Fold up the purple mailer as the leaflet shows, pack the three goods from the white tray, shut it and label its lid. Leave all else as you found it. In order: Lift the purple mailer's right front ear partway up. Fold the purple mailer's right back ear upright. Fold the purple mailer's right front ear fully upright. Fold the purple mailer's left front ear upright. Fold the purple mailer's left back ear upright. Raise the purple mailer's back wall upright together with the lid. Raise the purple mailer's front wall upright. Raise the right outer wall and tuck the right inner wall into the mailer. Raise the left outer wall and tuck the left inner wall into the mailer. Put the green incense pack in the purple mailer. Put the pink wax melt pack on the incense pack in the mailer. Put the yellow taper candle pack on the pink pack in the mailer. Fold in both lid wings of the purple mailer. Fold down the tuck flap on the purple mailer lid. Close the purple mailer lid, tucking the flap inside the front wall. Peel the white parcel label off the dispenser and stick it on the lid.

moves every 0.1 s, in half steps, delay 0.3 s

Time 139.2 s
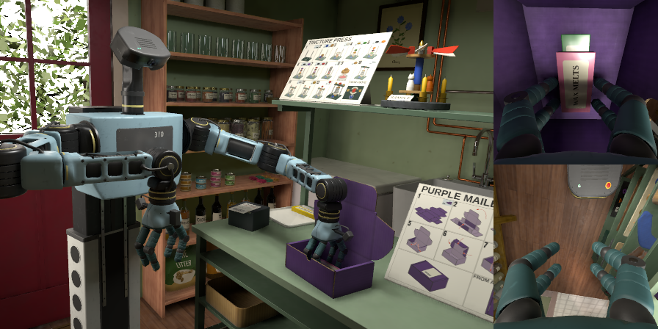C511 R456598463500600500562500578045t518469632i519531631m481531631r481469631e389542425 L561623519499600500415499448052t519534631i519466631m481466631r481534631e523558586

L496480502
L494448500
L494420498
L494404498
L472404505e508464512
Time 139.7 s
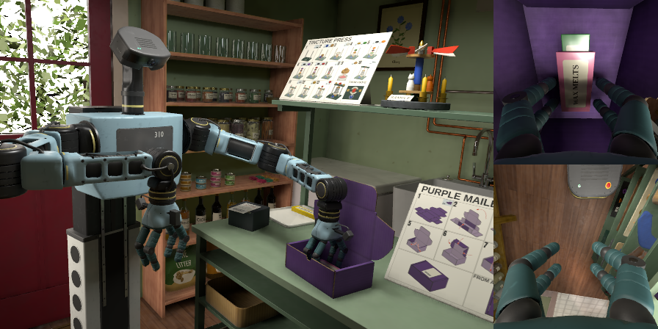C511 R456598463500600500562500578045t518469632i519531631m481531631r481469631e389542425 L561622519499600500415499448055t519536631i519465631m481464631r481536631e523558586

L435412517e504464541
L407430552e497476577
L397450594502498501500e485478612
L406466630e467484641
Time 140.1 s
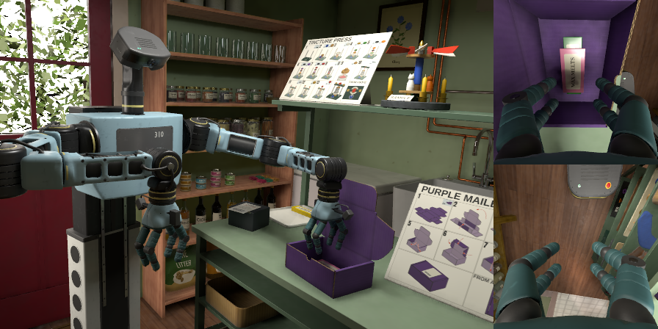C511 R456598463500600500562500578045t518469632i519531631m481531631r481469631e389542425 L558606519500600499415500448055t519536631i519465631m481464631r481536631e524553588

L416476652e451472651
L429482661502496504500
L445486667
L466492670503496503500
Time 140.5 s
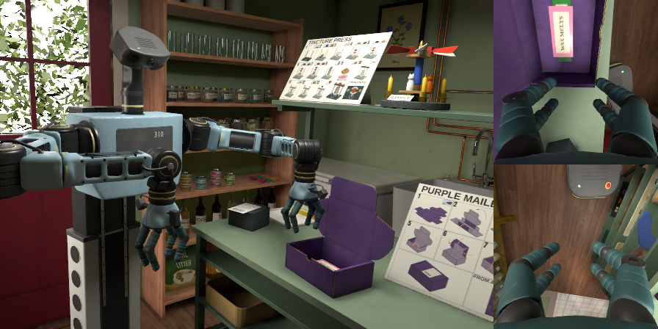C511 R456598463500600500562500578045t518469632i519531631m481531631r481469631e389542425 L544598531501600499415500448055t519536631i519465631m481464631r481536631e522549605

L489500674503496503500
L513506673
L532512671
L547516668502496501500
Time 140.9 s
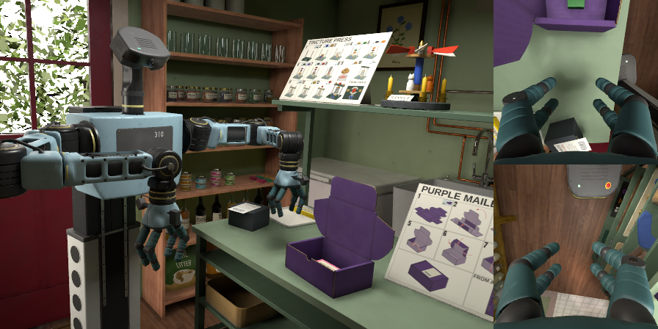C511 R456598463500600500562500578045t518469632i519531631m481531631r481469631e389542425 L535596562501600499416500446055t519536631i519465631m481464631r481536631e508543631

L555518665
L560518666e446486525
L561518664501496498500
L563520666
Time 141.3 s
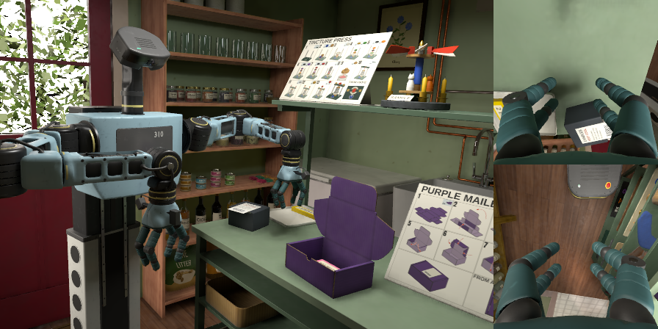C511 R456598463500600500562500578045t518469632i519531631m481531631r481469631e389542425 L540598591499600499417499444055t519536631i519465631m481464631r481536631e490535646

L562520663
L561520664503498500500
L562520663504496498500
L561528662
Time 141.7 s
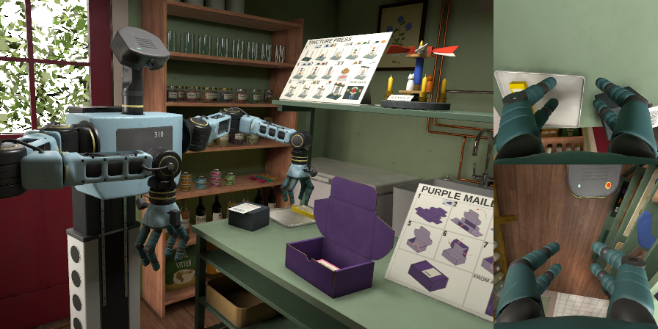C511 R456598463500600500562500578045t518469632i519531631m481531631r481469631e389542425 L551601618499600499418498443055t519536631i519465631m481464631r481536631e483533649

L559542655
L547558626503498497500
L528570577
L511564536
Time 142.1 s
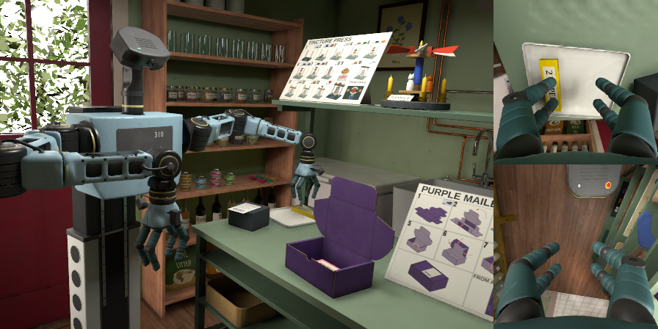C511 R456598463500600500562500578045t518469632i519531631m481531631r481469631e389542425 L562605645499600499419498441055t519536631i519465631m481464631r481536631e487534648

L501540511
hold
hold
hold
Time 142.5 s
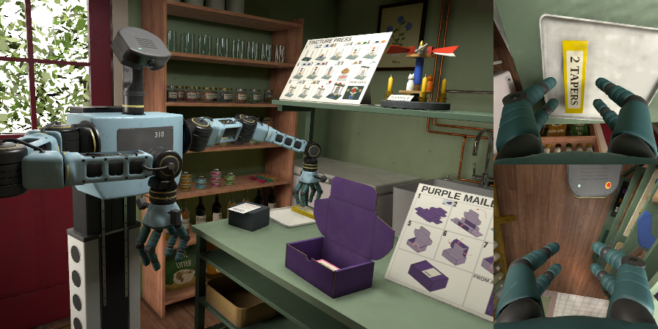C511 R456598463500600500562500578045t518469632i519531631m481531631r481469631e389542425 L567616658499600499419499441055t519536631i519465631m481464631r481536631e495539643

hold
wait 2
L498498496
hold
hold
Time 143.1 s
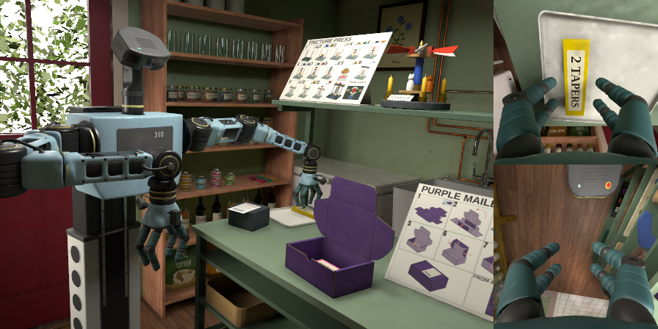C511 R456598463500600500562500578045t518469632i519531631m481531631r481469631e389542425 L567618659500600500420500441055t519536631i519465631m481464631r481536631e496540643

hold
hold
L498512499
L500526500500502500500
L501536498
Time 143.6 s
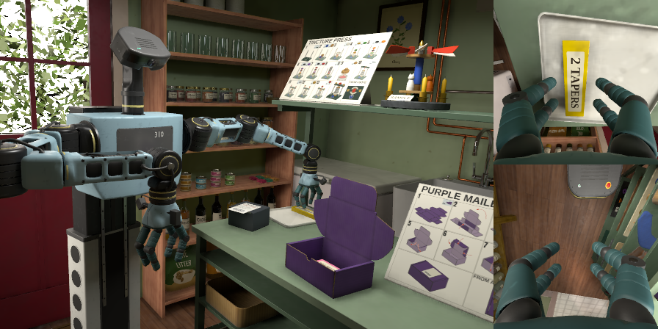C511 R456598463500600500562500578045t518469632i519531631m481531631r481469631e389542425 L568618658500600500420500441055t519536631i519465631m481464631r481536631e496540642

L500536500
L498530499
L497522500
hold
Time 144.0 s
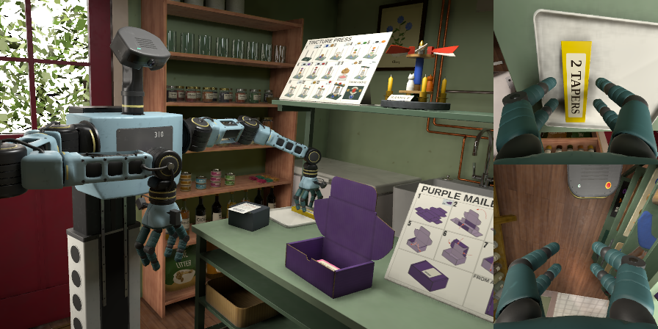C511 R456598463500600500562500578045t518469632i519531631m481531631r481469631e389542425 L568622658499600500419499441055t519536631i519465631m481464631r481536631e498541641

hold
hold
hold
Lt500495501i500505500m500505500r500495500
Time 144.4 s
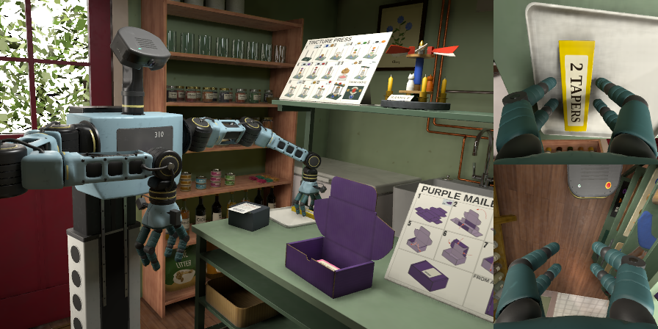C511 R456598463500600500562500578045t518469632i519531631m481531631r481469631e389542425 L568626658500600500419500441055t519536631i519465631m481464631r481536631e499542640

hold
Lt500495500i500505500m500505500r500495500
Lt500495500i500505500m500505500r500495500
Lt500495500i500505500m500506500r500495500
Lt500495500i500505500m500506500r500495500
Lt500495500i500505500m500506500r500495500
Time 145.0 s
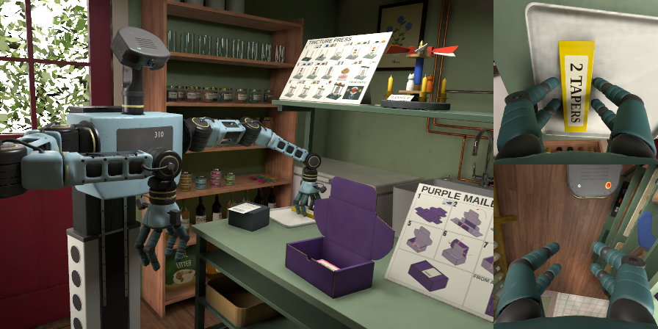C511 R456598463500600500562500578045t518469632i519531631m481531631r481469631e389542425 L568626658500600500419500441046t519531631i519469631m481468631r481532631e499542640

Lt500499500i500505500m500503500r500495500
Lt500497499i500504499m500505499r500496499
Lt500492498i500512497m500513496r500488497
Lt500486496i500520494m500521493r500480494
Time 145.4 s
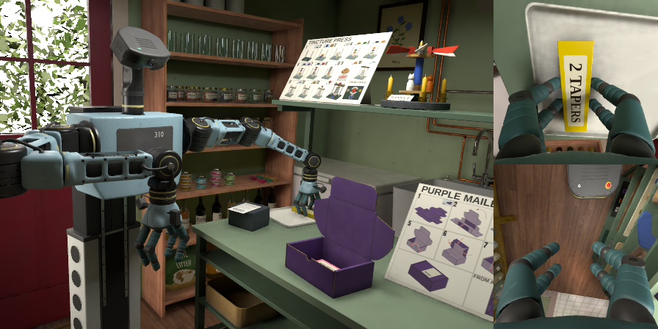C511 R456598463500600500562500578045t518469632i519531631m481531631r481469631e389542425 L568626658500600500419500441037t519527631i519473631m481473632r481527631e499542640

Lt500485496i500522493m500523492r500478493
hold
L496498499t500486496
hold
hold
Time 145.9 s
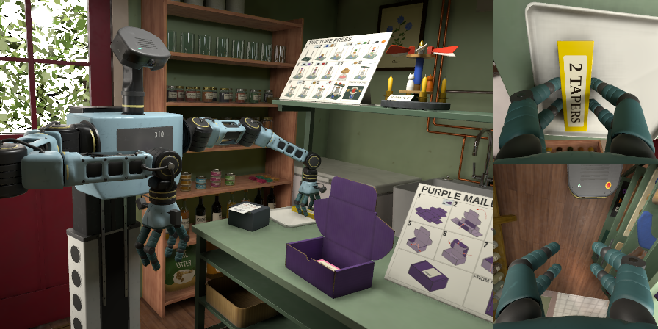C511 R456598463500600500562500578045t518469632i519531631m481531631r481469631e389542425 L568626658500600500419500441034t519525631i519474631m481475631r481525631e499542640

hold
L497486500
L497468497
L493426486
L484394470
L467396431e437468538
L449424392500502500500e434472536
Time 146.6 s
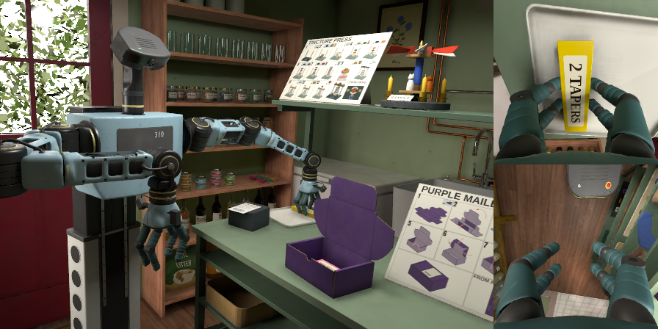C511 R456598463500600500562500578045t518469632i519531631m481531631r481469631e389542425 L568624658500600500419500441034t519525631i519474631m481475631r481525631e499542641

L437456363e444478528
L431476350500504500500e453482520
L430484346
L428486345
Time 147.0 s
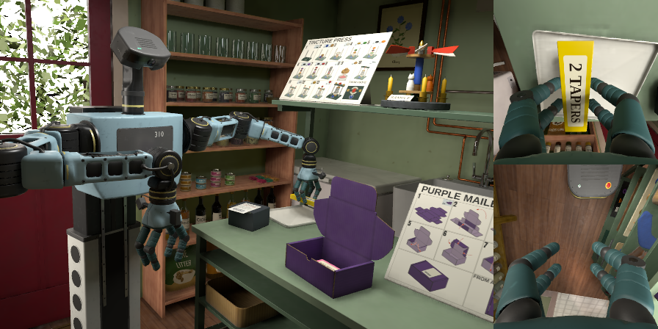C511 R456598463500600500562500578045t518469632i519531631m481531631r481469631e389542425 L564609649500600500419500442034t519525631i519474631m481475631r481525631e489536647

L427486343497502503500
L427486343
L431488342497504503500
L438488340
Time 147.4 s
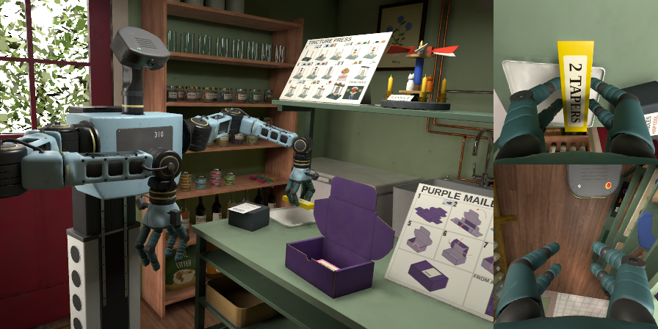C511 R456598463500600500562500578045t518469632i519531631m481531631r481469631e389542425 L553606623501600501418502443034t519525631i519474631m481475631r481525631e482533649

L448488338
L459488334497502500500
L473488333497504500500
L487488332
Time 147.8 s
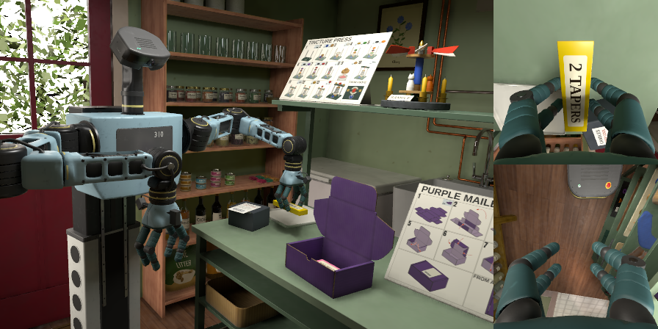C511 R456598463500600500562500578045t518469632i519531631m481531631r481469631e389542425 L542603597500600501417501444034t519525631i519474631m481475631r481525631e487533648

L504488331e613556386
L517490332499502502500e606548366
L527490332
L532490335498504499500
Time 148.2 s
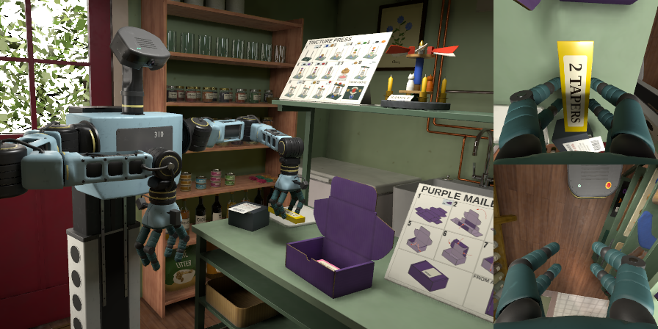C511 R456598463500600499562500578045t518469632i519531631m481531631r481469631e389542425 L537602569500600501416501446034t519525631i519474631m481475631r481525631e503541637

L537490336
L541492340498504499500
L557500356
L571512382e510502360
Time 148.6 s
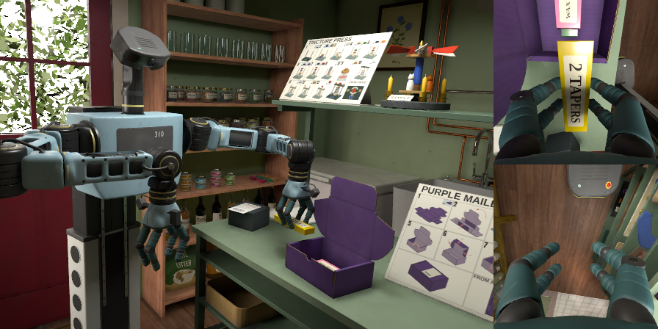C511 R456598463500600499562500578045t518469632i519531631m481531631r481469631e389542425 L541600541499600501415500447034t519525631i519474631m481475631r481525631e519548614

L576524437e501500411
L570528487498502496500e500500455
L546520514
L525510517
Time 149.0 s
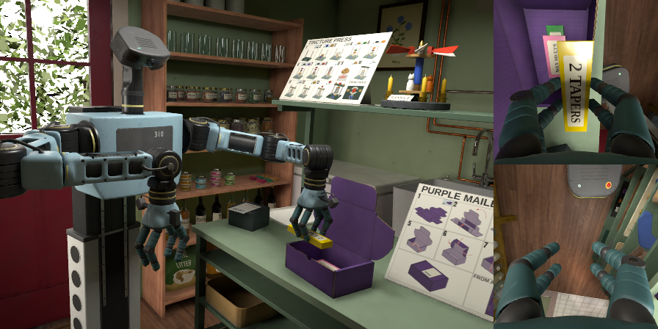C511 R456598463500600500562500578045t518469632i519531631m481531631r481469631e389542425 L550600516498600501415499448034t519525631i519474631m481475631r481525631e524551587

hold
hold
hold
hold
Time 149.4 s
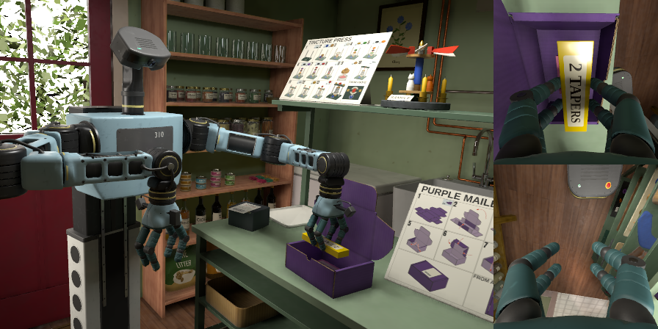C511 R456598463500600500562500578045t518469632i519531631m481531631r481469631e389542425 L559604514499600501414500449034t519525631i519474631m481475631r481525631e524551582

hold
L497498503
L496498505
hold
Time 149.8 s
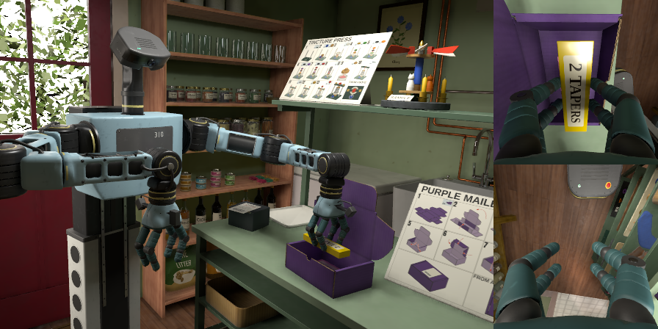C511 R456598463500600500562500578045t518469632i519531631m481531631r481469631e389542425 L560604514500600501414500449034t519525631i519474631m481475631r481525631e524551582

hold
hold
L509510508
L519526511
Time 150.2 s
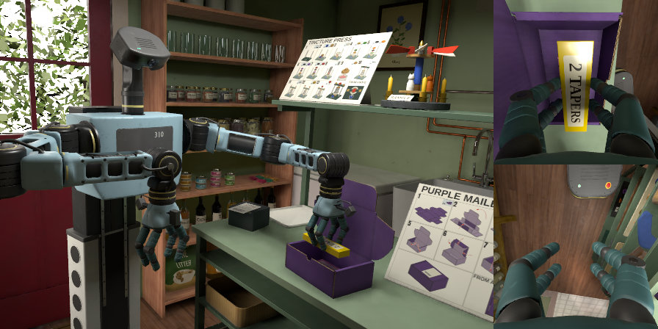C511 R456598463500600500562500578045t518469632i519531631m481531631r481469631e389542425 L560604515500600501414500449034t519525631i519474631m481475631r481525631e524551583

L519560511
L510584506
L502578504498498499500
L499552502
L496524502498500499500
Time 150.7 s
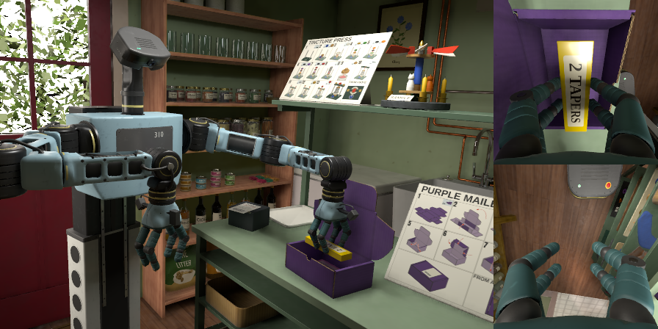C511 R456598463500600500562500578045t518469632i519531631m481531631r481469631e389542425 L562608516500600501414500449034t519525631i519474631m481475631r481525631e524552582

hold
hold
hold
Lt500490497i500517495m500517495r500484495
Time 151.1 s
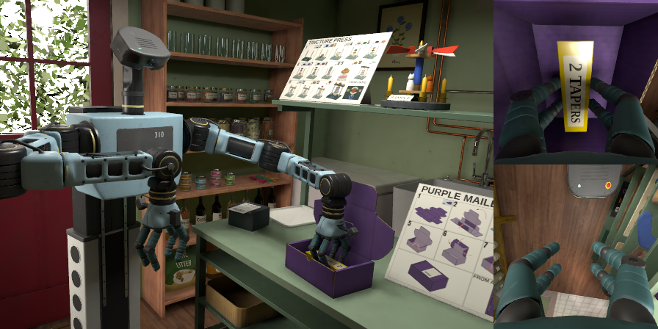C511 R456598463500600500562500578045t518469632i519531631m481531631r481469631e389542425 L563619516500600500415500448034t519525631i519474631m481475631r481525631e523557582

Lt500497499i500506499m500506499r500494499
Lt500501500i500499500m500499500r500501500
Lt500503500i500497500m500497500r500503500
Lt500505500i500495500m500495500r500505500
Lt500506500i500494500m500494500r500506500
Li500496500r500504500
Lt500502500m500497500
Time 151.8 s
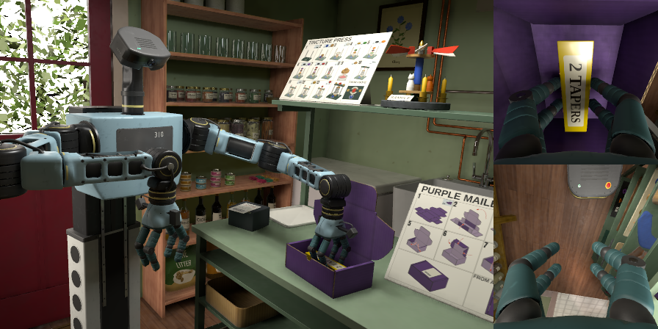C511 R456598463500600500562500578045t518469632i519531631m481531631r481469631e389542425 L562619516500600500414500448038t519527631i519473631m481473631r481527631e523557582

Lm500499500
hold
L499494502
L497472500
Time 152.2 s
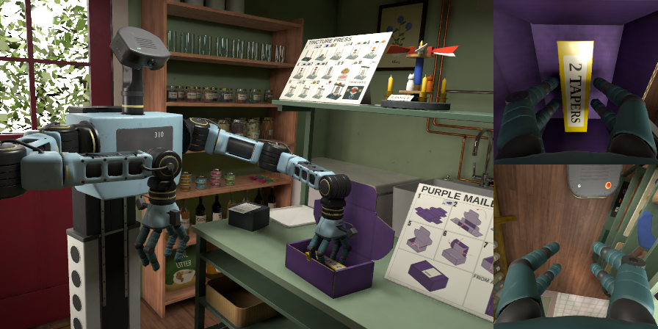C511 R456598463500600500562500578045t518469632i519531631m481531631r481469631e389542425 L562619516500600500414500448048t519532631i519468631m481468631r481532631e523557582

L496448499
L494428498
L487422497500504500500e506466502
L457428489500522500500
L426438481500544500500
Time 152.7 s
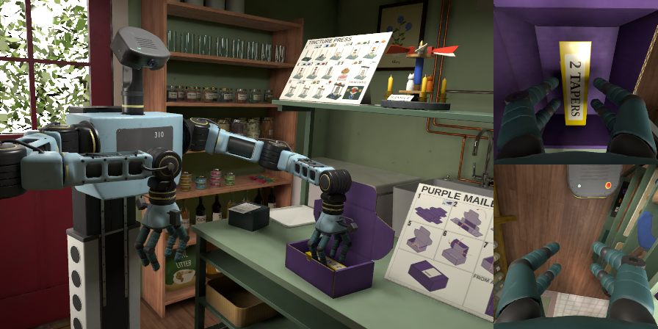C511 R456598463500600500562500578045t518469632i519531631m481531631r481469631e389542425 L562616516500600500414500448048t519532631i519468631m481468631r481532631e523556582

L410456485502570501500
L412472495502588501500
L423486507502600501500
L427494511500604503500
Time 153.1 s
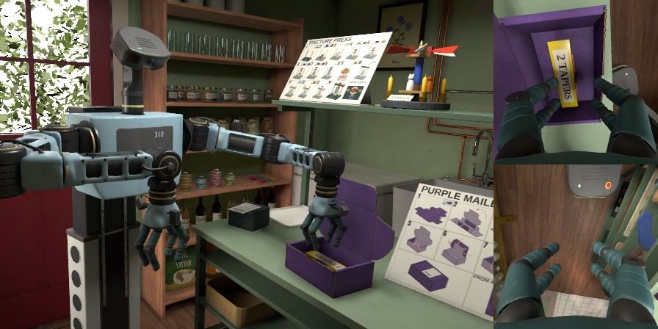C511 R456598463500600500562500578045t518469632i519531631m481531631r481469631e389542425 L555603514501600500407501462048t519532631i519468631m481468631r481532631e524551584

L430496513500604503500
L430496513500604503500e500492521
L432496515502604501500
L432496515500604500500
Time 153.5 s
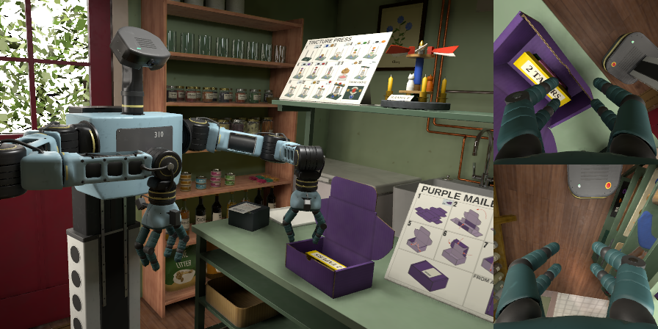C511 R456598463500600500562500578045t518469632i519531631m481531631r481469631e389542425 L542600514501600500402501518048t519532631i519468631m481468631r481532631e524550588

L432498515502604501500
L430498513500604503500
L433498513500604503500
L433496513502604501500
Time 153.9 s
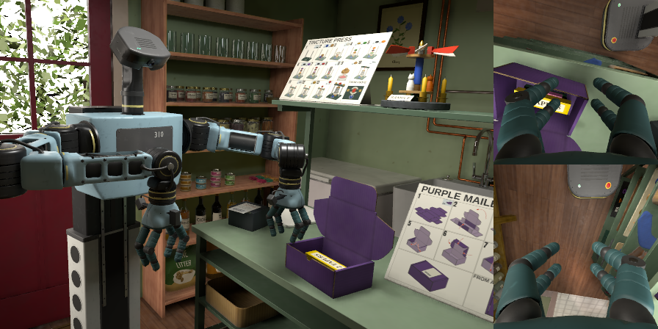C511 R456598463500600500562500578045t518469632i519531631m481531631r481469631e389542425 L532600516501600500424501565048t519532631i519468631m481468631r481532631e524549592

L433496513500602500500
L430496513500602500500e500494503
L430496513502602501500
L433496513502600501500
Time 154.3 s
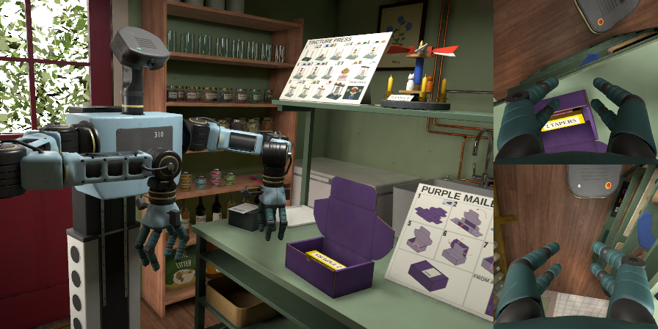C511 R456598463500600500562500578045t518469632i519531631m481531631r481469631e389542425 L521599518500600500476500597048t519532631i519468631m481468631r481532631e524550595

L444496512502586501500
L457498510502568501500
L473498506500540500500
L486498504500520500500
